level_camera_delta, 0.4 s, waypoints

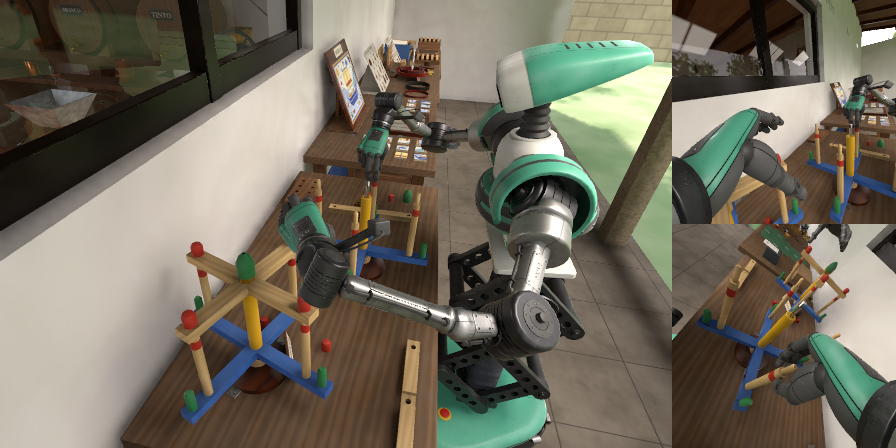R 130 532 1054, 0 100 -2, -43 -1 -90, 16, tips 15 31 124, 24 63 125, 6 62 125, -10 43 56, -22 42 51. L -19 417 612, 18 65 74, 56 55 -62, 96, tips 15 13 123, 21 -105 124, 4 -107 126, -13 -107 121, -28 -104 102. Base. Camera 774, 1 56 83, 100 -2 0

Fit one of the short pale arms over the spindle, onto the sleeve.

R501451503497503500516t500492500i500508500m500509500r500499508l500498506 L522515464493496499496t500493502i500507502m500505500r500507500l500504502 B500500500
